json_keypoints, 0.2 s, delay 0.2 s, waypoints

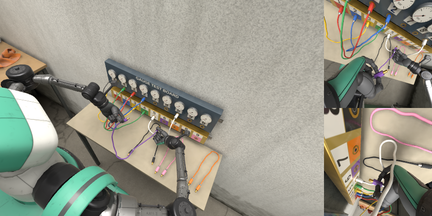R 524 -148 108, 34 94 -2, -1 -2 -100, 2, tips 17 35 105, 19 59 108, 6 45 62, -10 43 56, -22 42 50. L 375 -43 269, -21 -86 -47, -52 -31 80, 2, tips 18 -35 106, 20 -60 107, 7 -45 62, -10 -44 55, -23 -42 51. Base. Camera 45 -386 967, 58 26 -77, 50 -86 8
{"right": {"points": [483.1, -260.6, 110.7, 524.2, -147.6, 118.8, 524.0, -148.1, 97.1], "thumb": [17.2, 35.3, 105.1], "index": [18.5, 58.7, 108.2], "middle": [6.2, 45.4, 62.1], "ring": [-9.8, 43.5, 55.6], "little": [-21.8, 42.2, 50.5]}, "left": {"points": [400.9, 60.5, 325.0, 369.6, -46.0, 278.0, 381.2, -39.1, 260.0], "thumb": [18.2, -34.8, 106.1], "index": [19.9, -59.6, 107.5], "middle": [6.6, -45.0, 61.9], "ring": [-9.8, -43.9, 55.0], "little": [-22.5, -42.1, 50.7]}, "base": [0.0, 0.0, 0.000]}

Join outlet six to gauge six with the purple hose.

{"right": {"points": [489.5, -260.8, 89.1, 531.4, -148.1, 95.9, 531.2, -148.6, 75.9], "thumb": [19.2, 47.2, 99.1], "index": [21.2, 44.7, 100.1], "middle": [6.2, 45.4, 61.6], "ring": [-9.9, 43.5, 55.5], "little": [-21.8, 42.2, 49.5]}, "left": {"points": [400.8, 60.4, 324.3, 370.1, -45.7, 276.3, 380.5, -39.6, 260.3], "thumb": [20.2, -45.4, 101.4], "index": [20.7, -49.4, 102.0], "middle": [6.5, -45.0, 61.8], "ring": [-10.3, -43.5, 55.3], "little": [-21.6, -41.9, 50.7]}, "base": [0.0, -0.2, 0.000]}
